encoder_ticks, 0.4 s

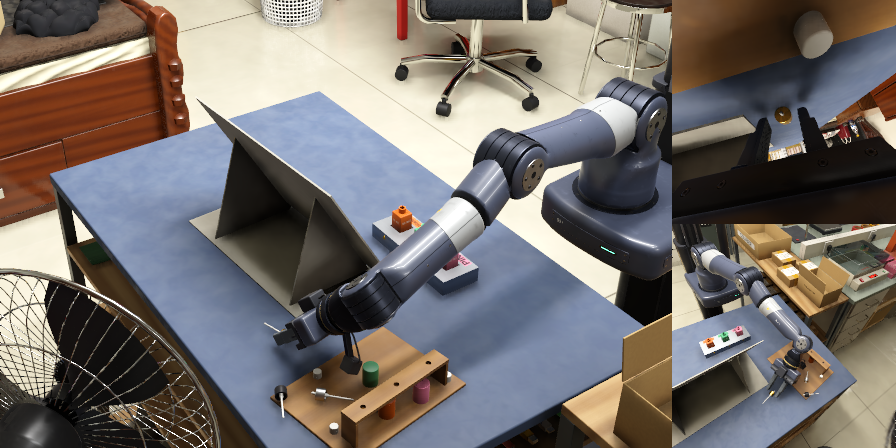R joints -6 87 15 -49 76 -80, 780 -84 23, 18 -72 -67, 98 18 6, 36. Torso joints 432. Base. Camera 1508 997 1150, -50 -65 -57, -79 61 -1
1975,3038,2224,1489,2916,1133,36,432,0,0,2048

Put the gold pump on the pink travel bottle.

1980,3049,2211,1488,2915,1129,36,432,0,0,2048
